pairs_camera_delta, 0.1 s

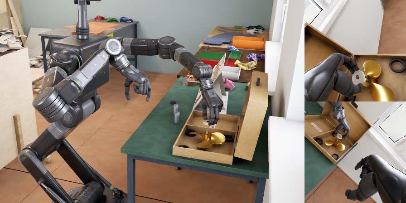R -56 -16 1360, -2 93 36, 99 6 -10, 41, tips 15 8 124, 15 85 126, 6 43 74, -10 40 66, -21 39 60. L 251 84 1521, -2 93 35, -40 -33 86, 35, tips 15 -20 125, 24 -70 125, 6 -69 125, -10 -42 56, -22 -42 51. Base. Camera 1556, 2 -93 -36

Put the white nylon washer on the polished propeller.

R: position x=+0 y=+0 z=+0 grip=+1 thumb thumb_x=-1 thumb_y=-1 thumb_z=+0 index index_x=+0 index_y=+0 index_z=+0 middle middle_x=+0 middle_y=+0 middle_z=+0 ring ring_x=+0 ring_y=+0 ring_z=+0 little little_x=+0 little_y=+0 little_z=+0 | L: position x=+0 y=+2 z=+1 grip=-15 thumb thumb_x=+1 thumb_y=-12 thumb_z=-2 index index_x=-1 index_y=+7 index_z=-1 middle middle_x=+0 middle_y=+5 middle_z=-1 ring ring_x=+0 ring_y=+0 ring_z=+0 little little_x=+1 little_y=+1 little_z=+1 | base forward=+0 left=+0 turn_left=+0.0
